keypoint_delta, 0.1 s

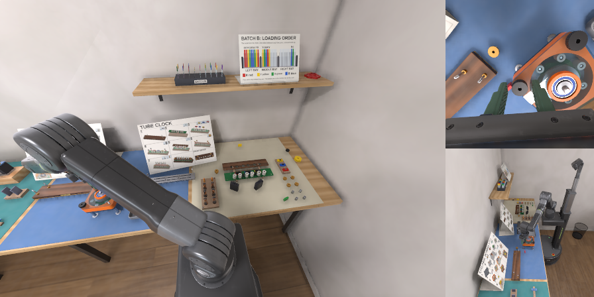R -632 614 429, 1 100 0, 87 -1 -49, 39. Base. Head -9 41. Camera 723, 0 66 75, 100 0 0

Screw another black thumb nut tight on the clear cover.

R500500500500500499501500501 B500500500
